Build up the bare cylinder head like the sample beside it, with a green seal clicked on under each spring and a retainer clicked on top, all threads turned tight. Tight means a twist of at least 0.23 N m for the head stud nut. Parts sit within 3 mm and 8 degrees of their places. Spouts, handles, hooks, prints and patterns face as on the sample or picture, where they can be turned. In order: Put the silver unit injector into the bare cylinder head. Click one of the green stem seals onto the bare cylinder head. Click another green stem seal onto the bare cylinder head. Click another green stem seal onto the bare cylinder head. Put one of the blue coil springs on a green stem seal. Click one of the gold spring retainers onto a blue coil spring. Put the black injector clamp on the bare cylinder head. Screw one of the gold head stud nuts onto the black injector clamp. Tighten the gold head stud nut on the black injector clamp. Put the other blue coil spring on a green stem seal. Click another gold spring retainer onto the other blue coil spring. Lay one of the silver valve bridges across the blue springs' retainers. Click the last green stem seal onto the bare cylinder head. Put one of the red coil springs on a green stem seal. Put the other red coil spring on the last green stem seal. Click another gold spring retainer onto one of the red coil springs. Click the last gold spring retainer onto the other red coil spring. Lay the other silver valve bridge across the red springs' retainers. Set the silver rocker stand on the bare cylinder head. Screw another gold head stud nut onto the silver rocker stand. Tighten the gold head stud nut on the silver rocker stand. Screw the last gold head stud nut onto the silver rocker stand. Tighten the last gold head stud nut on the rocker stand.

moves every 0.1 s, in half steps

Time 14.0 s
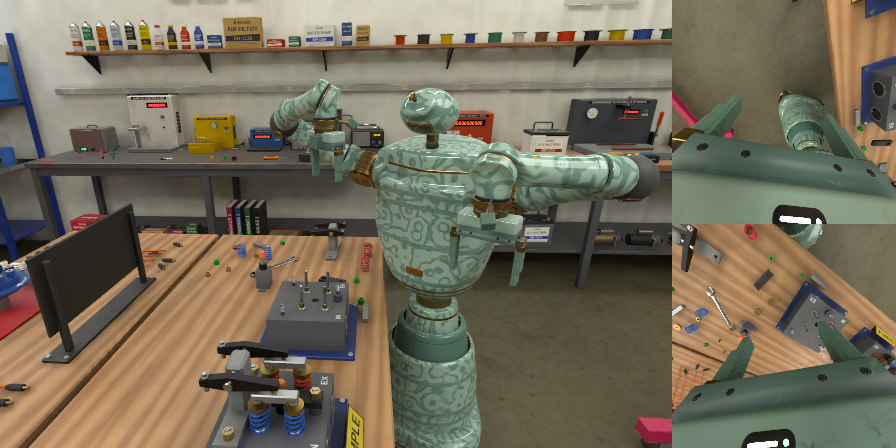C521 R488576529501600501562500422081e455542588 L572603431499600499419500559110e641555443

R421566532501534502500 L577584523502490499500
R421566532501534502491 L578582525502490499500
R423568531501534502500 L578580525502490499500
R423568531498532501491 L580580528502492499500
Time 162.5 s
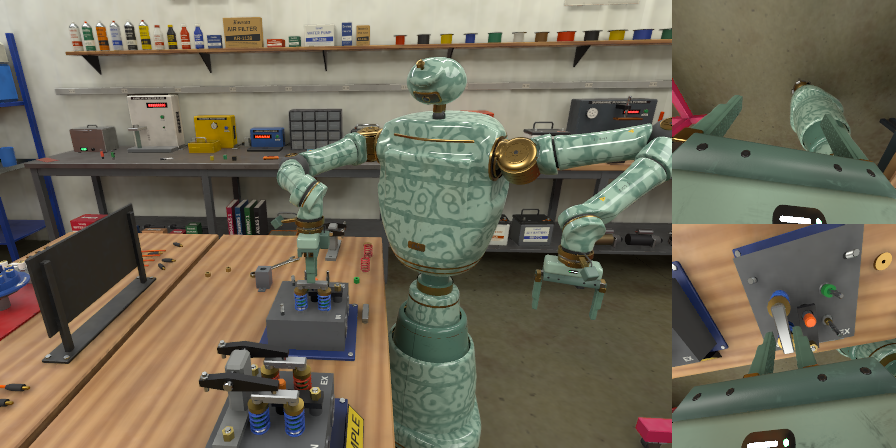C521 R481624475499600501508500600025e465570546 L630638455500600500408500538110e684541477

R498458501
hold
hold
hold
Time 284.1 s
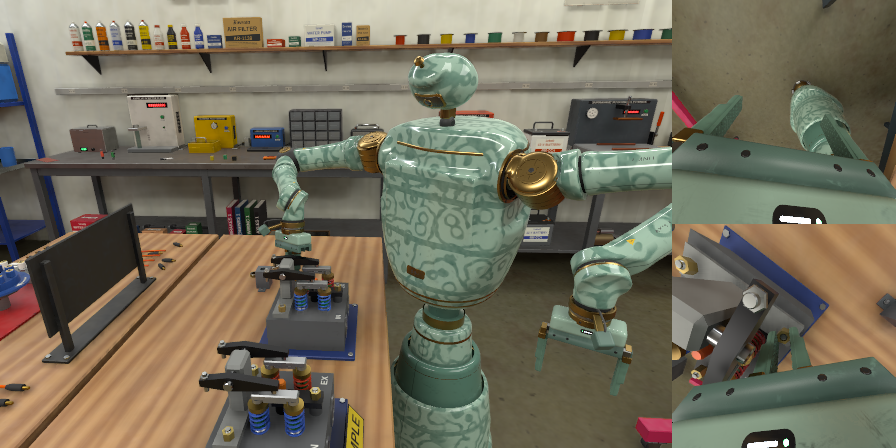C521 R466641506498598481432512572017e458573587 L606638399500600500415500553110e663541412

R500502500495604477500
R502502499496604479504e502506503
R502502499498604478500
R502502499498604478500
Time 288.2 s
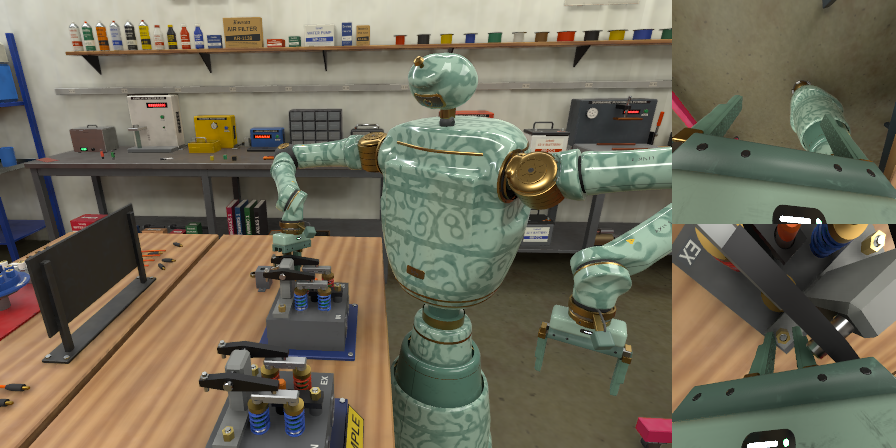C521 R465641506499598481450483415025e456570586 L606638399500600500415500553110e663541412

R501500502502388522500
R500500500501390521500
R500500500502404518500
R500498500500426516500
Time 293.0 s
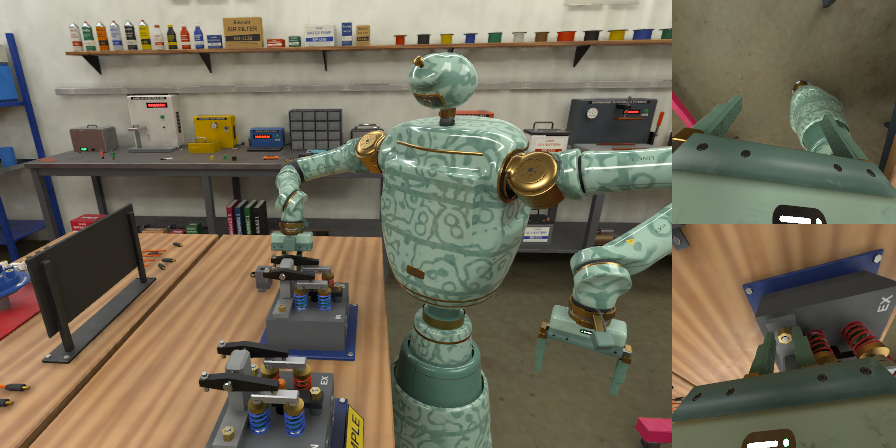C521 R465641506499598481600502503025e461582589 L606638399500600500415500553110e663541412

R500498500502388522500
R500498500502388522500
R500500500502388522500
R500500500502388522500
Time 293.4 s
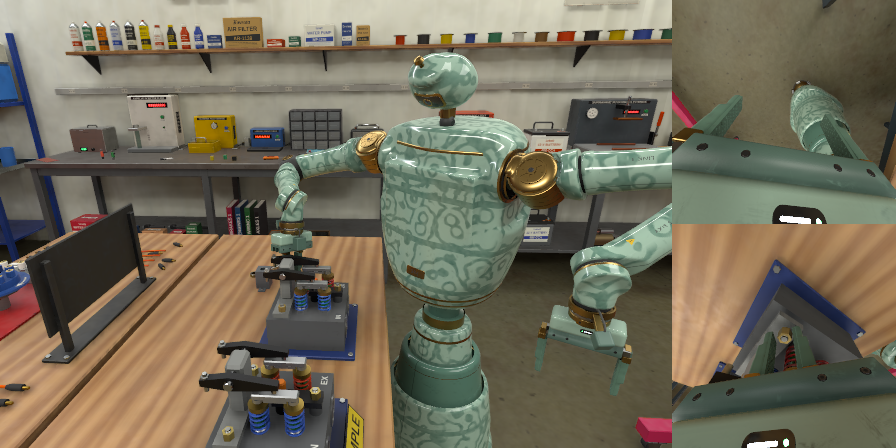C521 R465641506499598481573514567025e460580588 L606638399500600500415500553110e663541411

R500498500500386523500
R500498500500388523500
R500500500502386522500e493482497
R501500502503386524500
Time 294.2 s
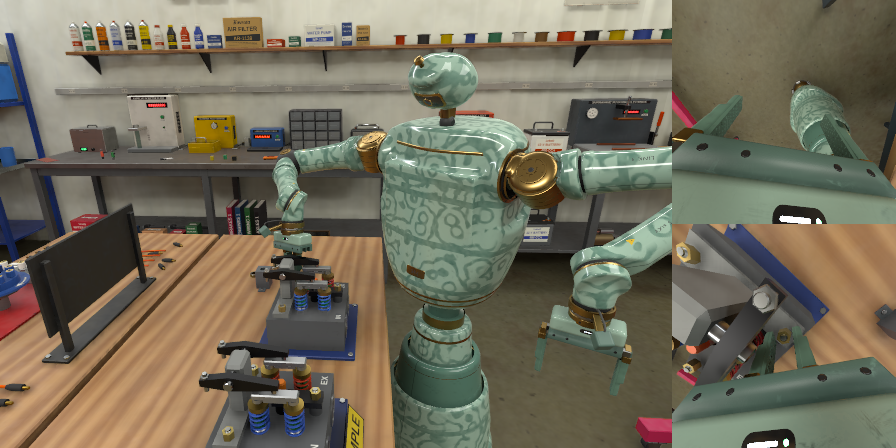C521 R466641506499598481419510557025e458575587 L606638399500600500415500553110e663541411

R500500500500386523500
R501498502502388522500
R500498500502386522500e494484494
R499500498502386522500
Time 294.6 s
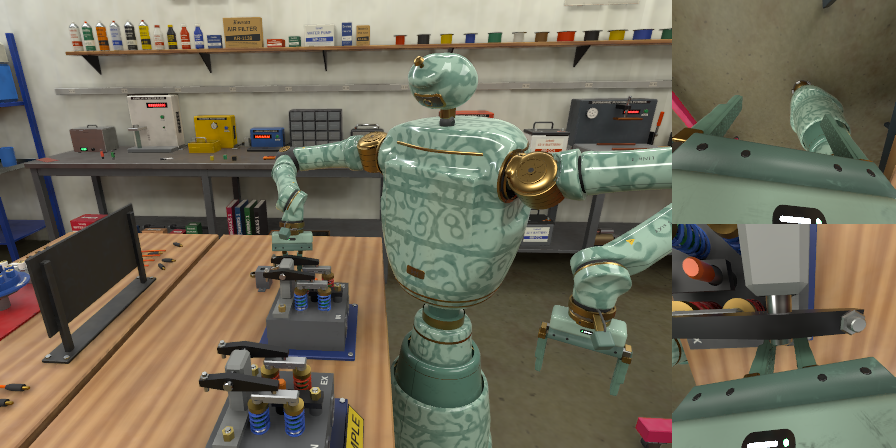C521 R465641506499598481402495479025e457572587 L606638399500600500415500553110e663541412

R500500500502388522500
R502498499502388522500
R501498502502388522500
R501500502502386522500
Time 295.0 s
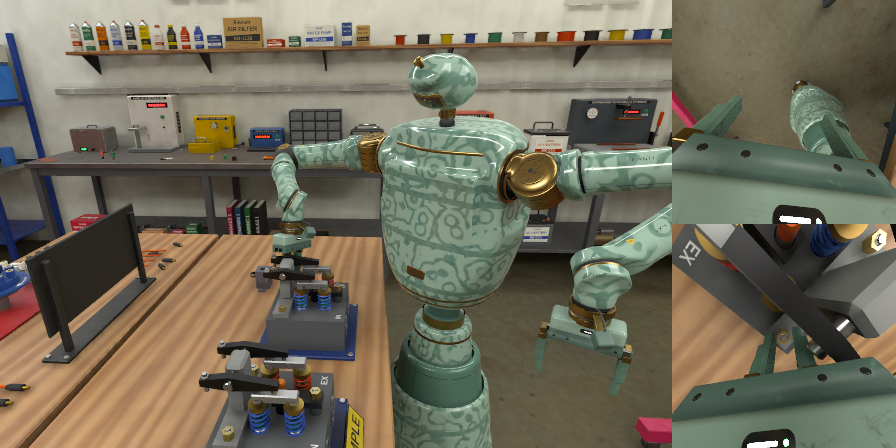C521 R465641506499598481449483416025e457570586 L606638399500600500415500553110e663541412

R500500500500386523500e498484497
R502500499502388522500
R500498500503406520500
R500500500501426513500
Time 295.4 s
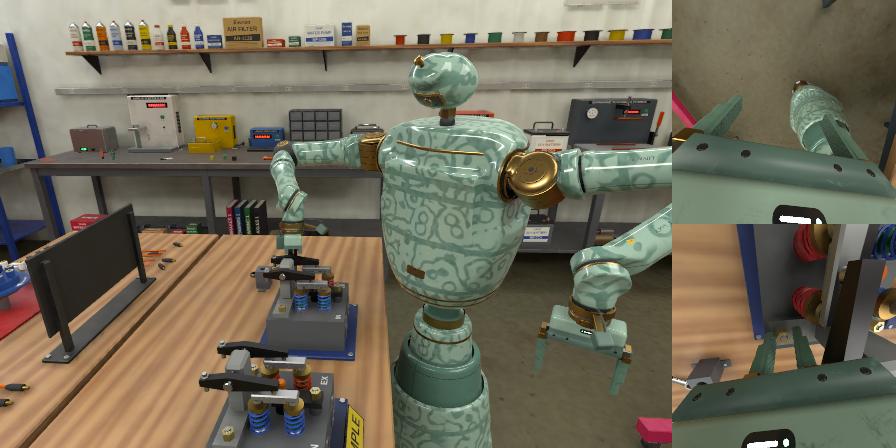C521 R465641506499598481521482404025e456567585 L606638399500600500415500553110e663541411

R500500500500458507500
hold
R501498502501498502500
R501498502500500500486
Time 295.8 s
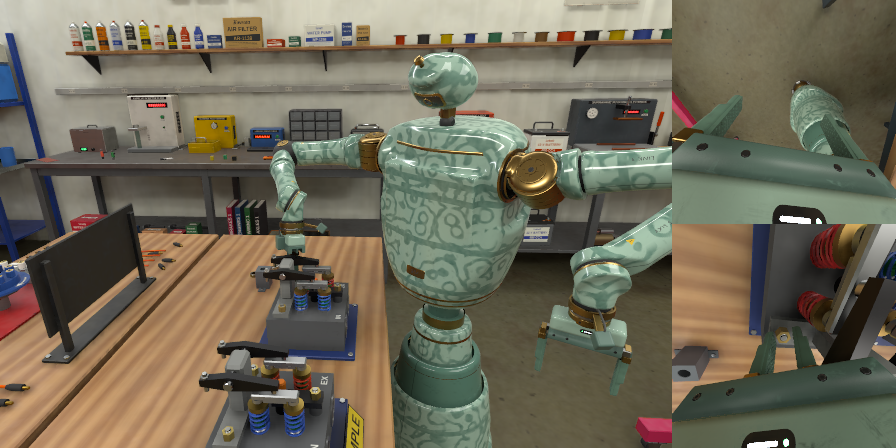C521 R465641506499598481534482407025e456567585 L606638399500600500415500553110e663541411

hold
R500500500
hold
hold
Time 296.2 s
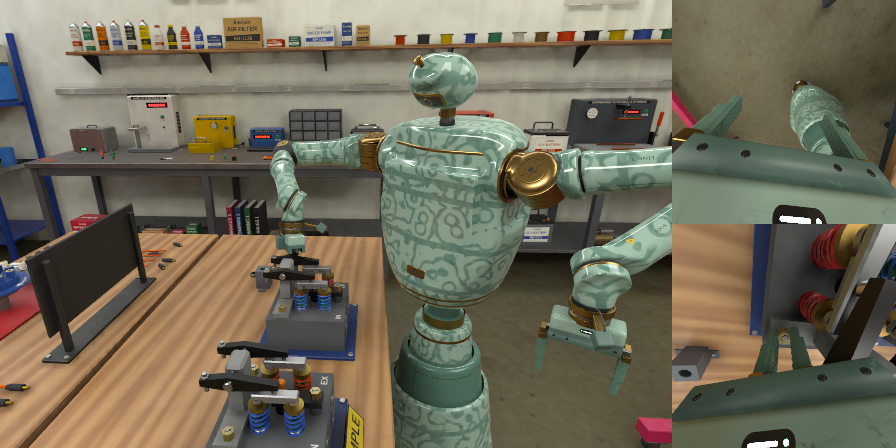C521 R465641506499598481534483407017e456567585 L606638399500600500415500553110e663541411

R501500497498500501493
hold
R501500497498500501504
hold
hold
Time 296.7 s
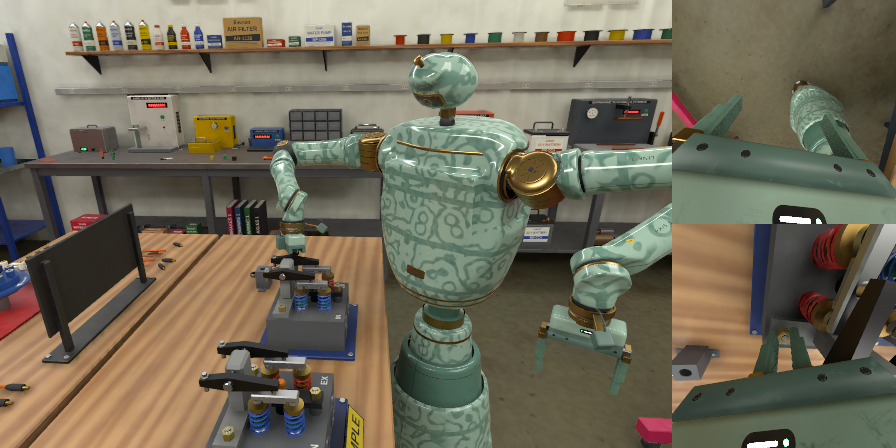C521 R465641506498598481534483407017e456567585 L606638399500600500415500553110e663541411

hold
hold
R501500497498546489500
R499500498497590480500
R499500498495612477500
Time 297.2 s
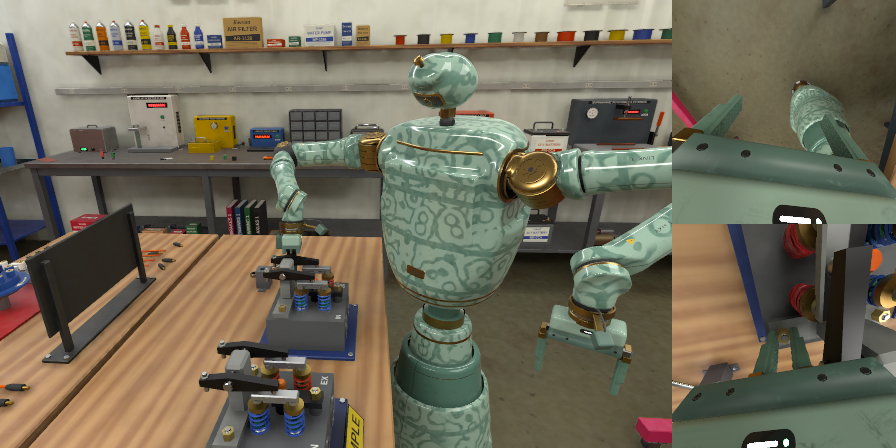C521 R465641506499598482494482402017e456568585 L606638399500600500415500553110e663541411

R499500498495614477500
R499500498495616477500
R499500498498614478500
R499500498498614478500e501506502
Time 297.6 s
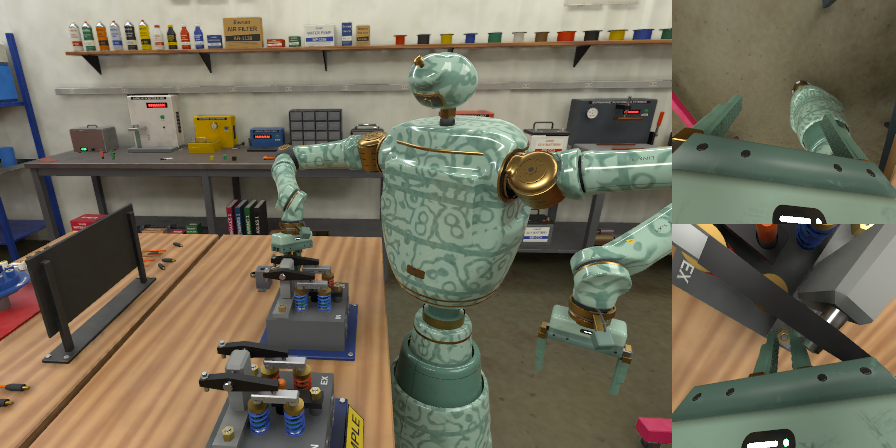C521 R466641506499598482421488440017e457571587 L606638399500600500415500553110e663541411

R499502498498614478500
R499502498496612479500
R499502498496614479500
R499500498498614478500
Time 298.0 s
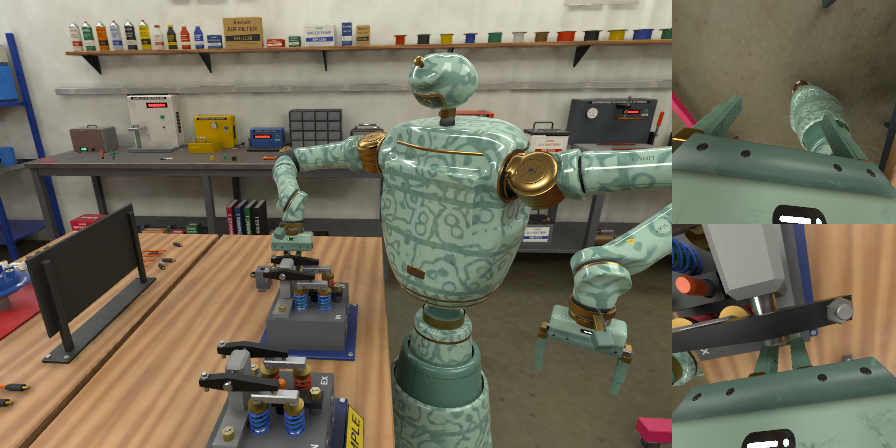C521 R466641506499598481401502517017e457573587 L606638399500600500415500553110e663541412

R499500498498614478500
R499500498498614478500
R499500498497612476500
R499500498497612476500e502506503
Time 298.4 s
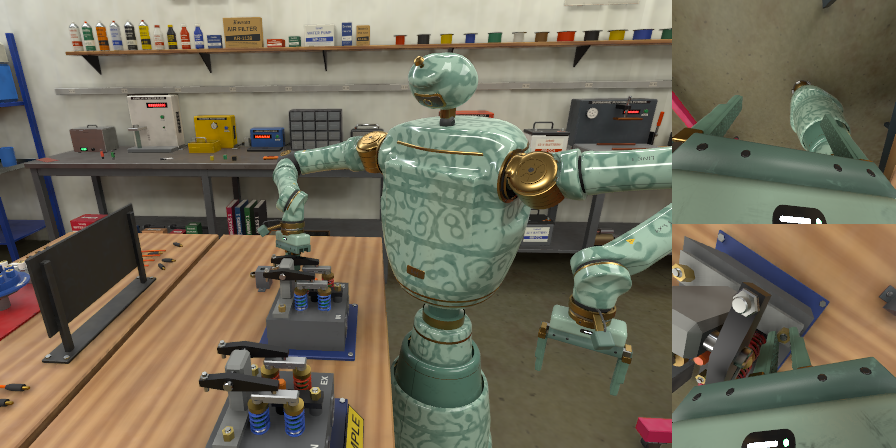C521 R466641506499598481446515583017e458576587 L606638399500600500415500553110e663541412

R499500498495614477500
R500500500496614479500
R500500500497612476500
R500500500497612476500
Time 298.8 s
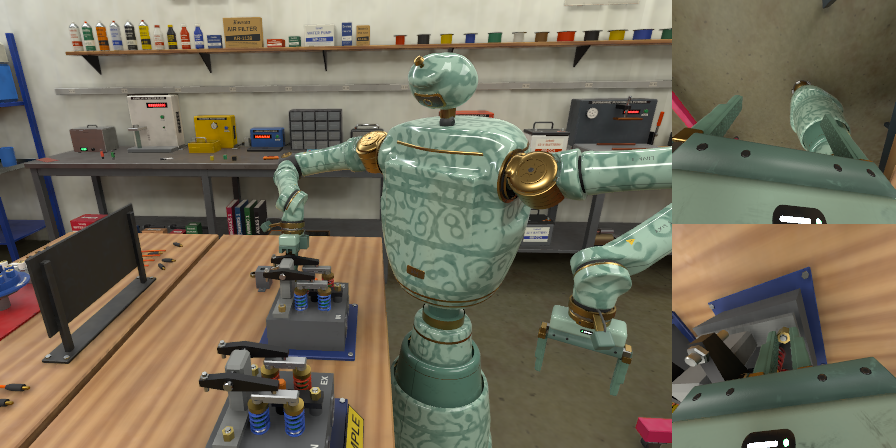C521 R466641506499598481526518595017e459578588 L606638399500600500415500553110e663541412

R500502500497614476500
R499502498498614478500
R499502498498612478500e503510501
R499502498498612478500
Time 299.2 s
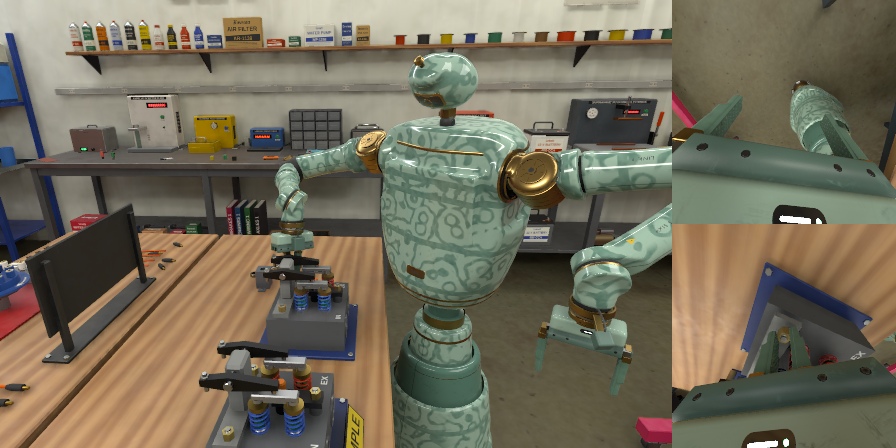C521 R466641506499598481589509545017e460580588 L606638399500600500415500553110e663541411

R497502499496610479500
R497502499498596482500
R497500499499574487510
R497500499499542491508
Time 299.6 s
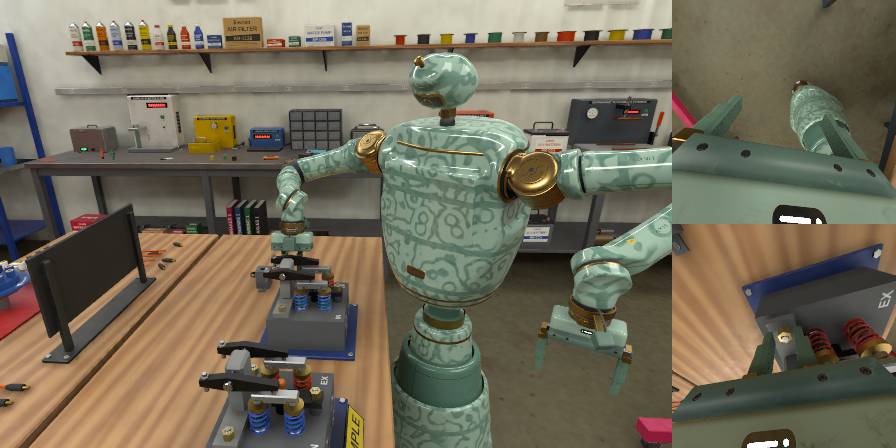C521 R465641506498598481599499489027e461583589 L606638399500600500415500553110e663541412

R500502500500516496500
hold
hold
hold
hold
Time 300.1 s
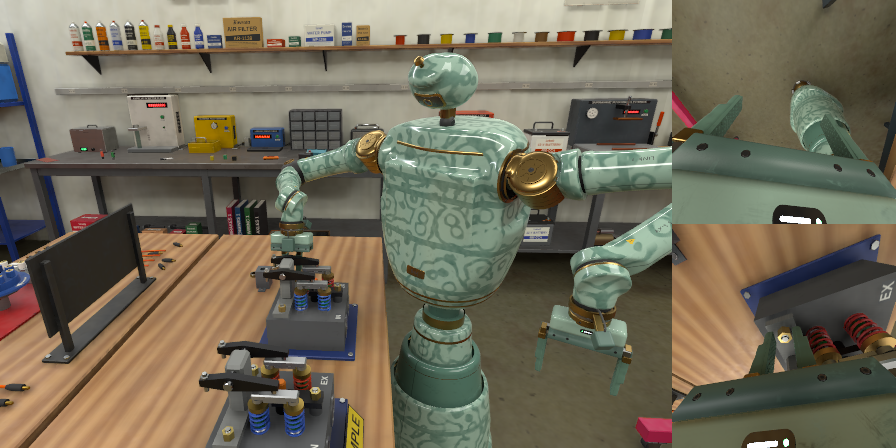C521 R465642506499598481598497482025e461583589 L606638399500600500415500553110e663541412

R500498500501454509500
R500498500502410518500
R501500502502388522500
R501500502500388523500
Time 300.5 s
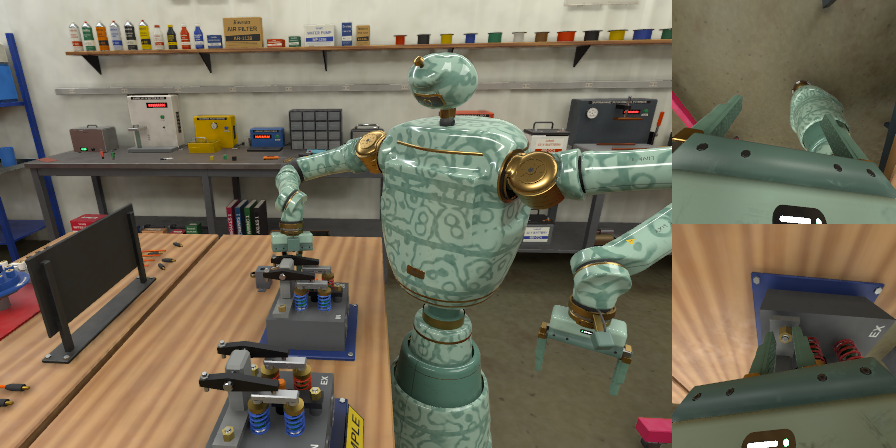C521 R465642506499598481594507532025e460582588 L606638399500600500415500553110e663541412

R502498499500386523500
R502498499502386522500e491480494
R500500500502386522500
R498500501502388522500
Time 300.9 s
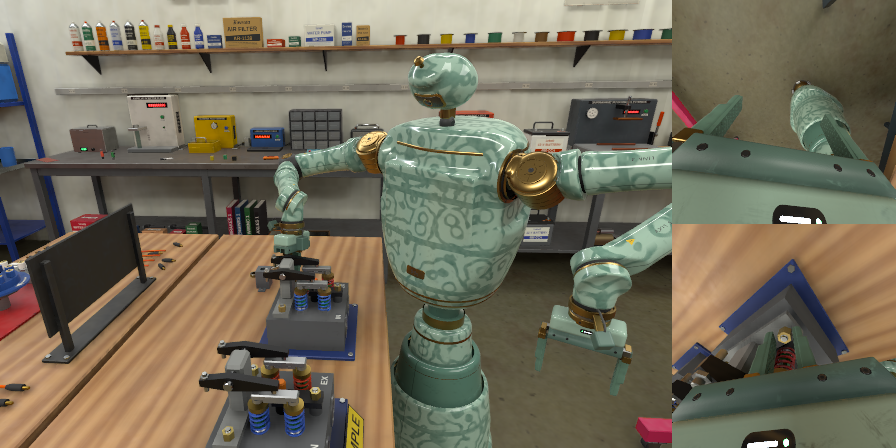C521 R465642505499598481539518590025e459578588 L606638399500600500415500553110e663541412

R501500502502388522500
R500498500500386523500
R500498500500386523500
R500500500503388524500
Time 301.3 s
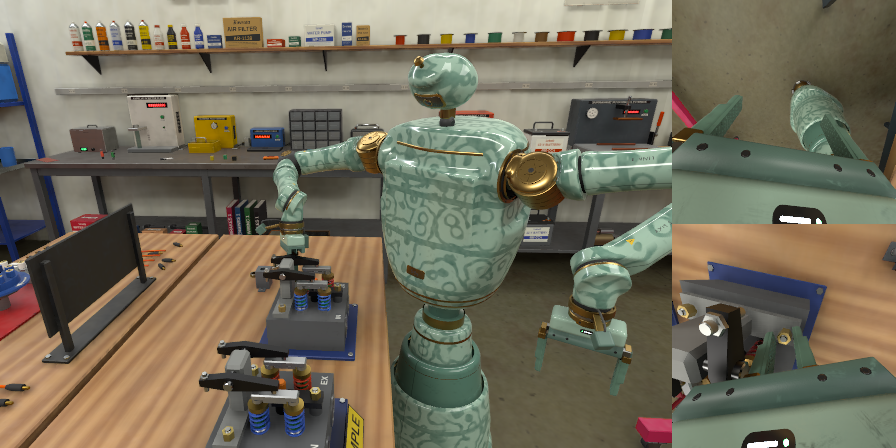C521 R465642506499598480458517589025e458576588 L606638399500600500415500553110e663541412

R502500499502388522500
R502500499502388522500
R500498500500386523500e496482498
R501498502502386522500
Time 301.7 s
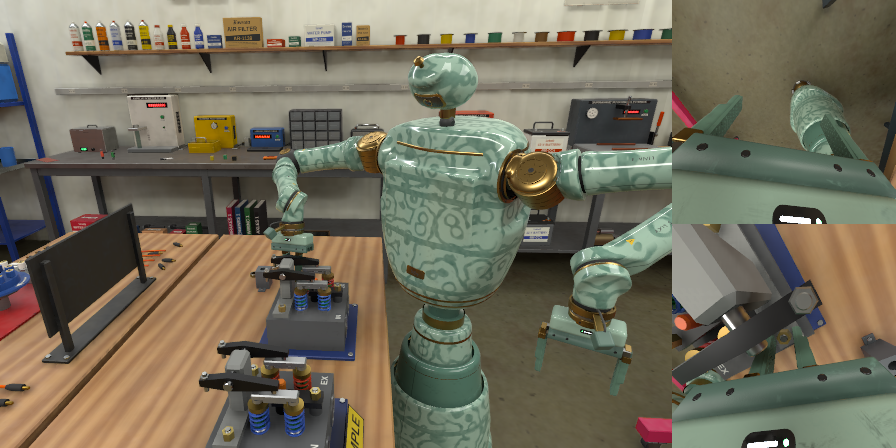C521 R465642505499598481405505530025e458574587 L606638399500600500415500553110e663541412

R501498502502388522500
R500500500502386522500
R500500500502386522500
R500500500502386522500
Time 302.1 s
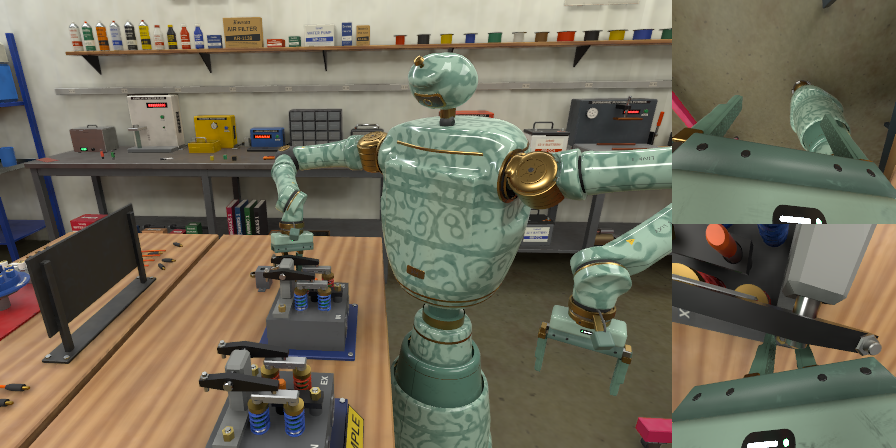C521 R465642506499598481414490451025e457571586 L606638399500600500415500553110e663541411

R502498499500388523500
R502500499500386523500e495484496
R500500500502386522500
R500498500502392522500
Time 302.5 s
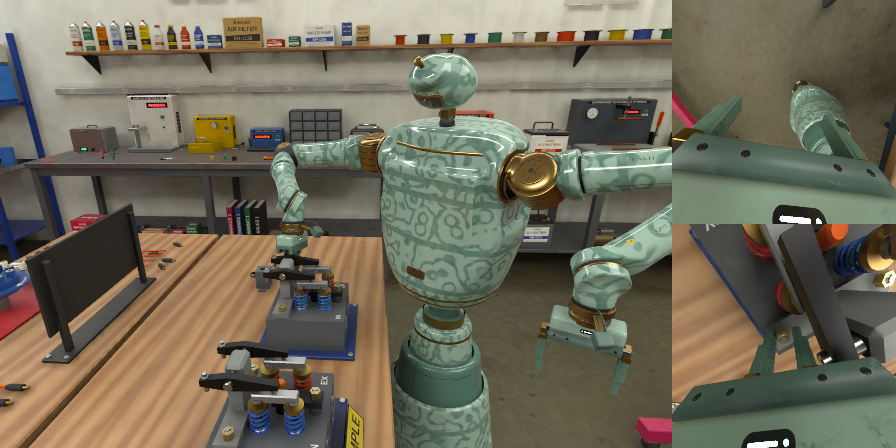C521 R465642506499598481479481404025e456569586 L606638399500600500415500553110e663541412

R500498500503406520500
R501500502502426515500
R500500500501458509500
R500500500499484503500
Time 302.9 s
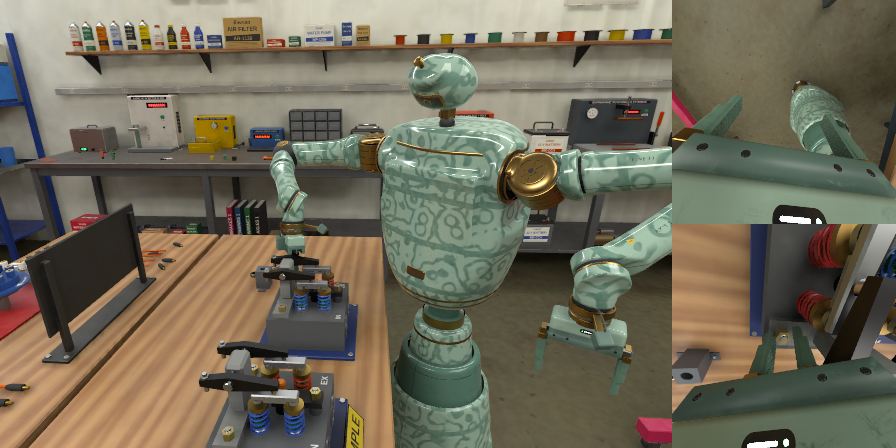C521 R466642506499598481533482407025e456567585 L606638399500600500415500553110e663541412

hold
R499498503500500500486
hold
R500500500
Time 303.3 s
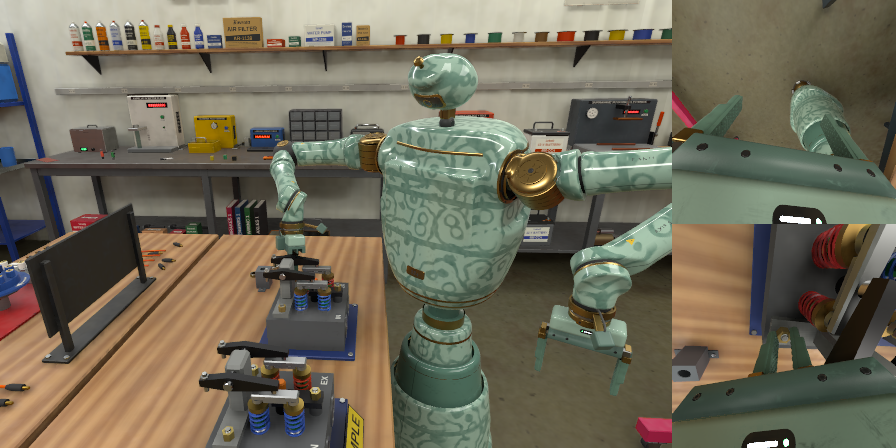C521 R465642506499598481534482408018e456567586 L606638399500600500415500553110e663541412

hold
hold
R502500499499500498493
hold
hold
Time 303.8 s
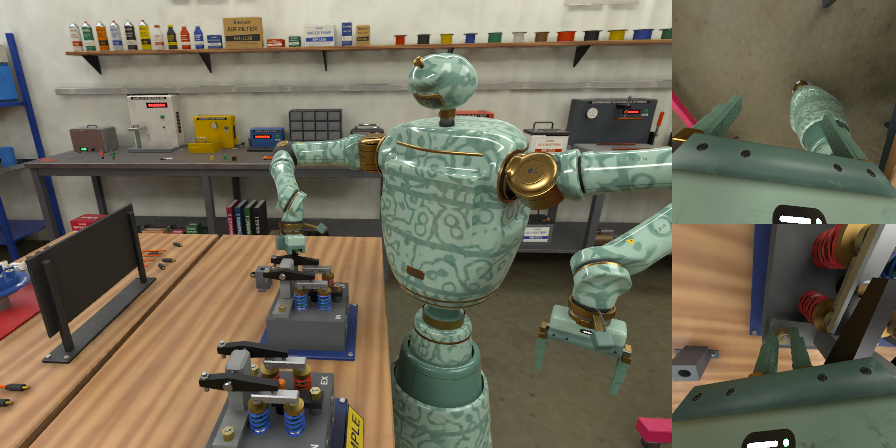C521 R465642506499598481534483408017e456567585 L606638399500600500415500553110e663541412

R502500499498546492500
R502500499498592482500
R501500497497612476500
R501500497495614477500
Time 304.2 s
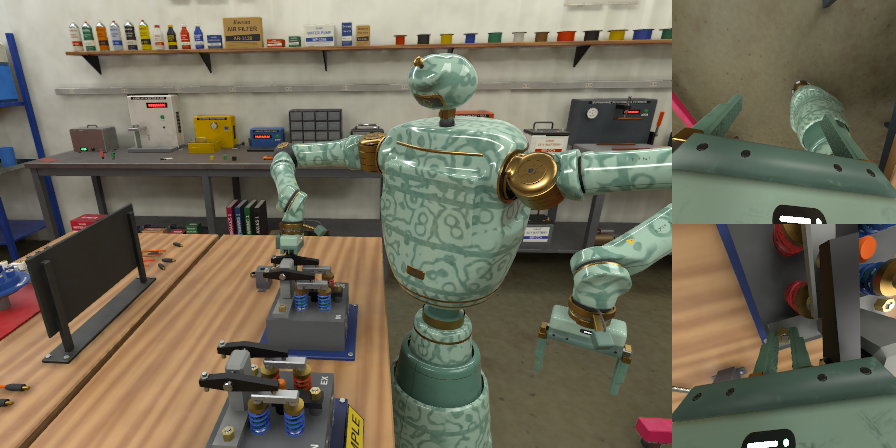C521 R465642506499598482482482403017e456569585 L606638399500600500415500553110e663541412

R501500497495614477500
R501500497495614477504e503506505
R499500498495614477500
R499500498496612479500
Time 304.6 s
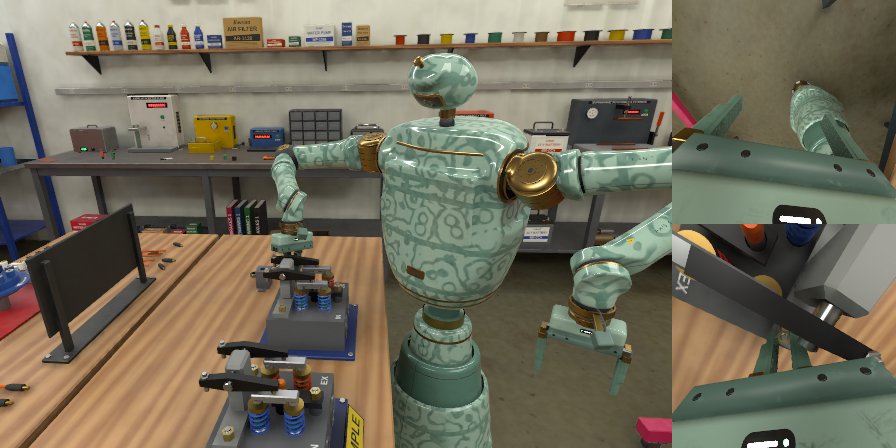C521 R466642506499598481415489448017e457571587 L606638399500600500415500553110e663541412

R499500498498614478500
R499500498498614478500
R499500498498614478500
R499500498498614478500
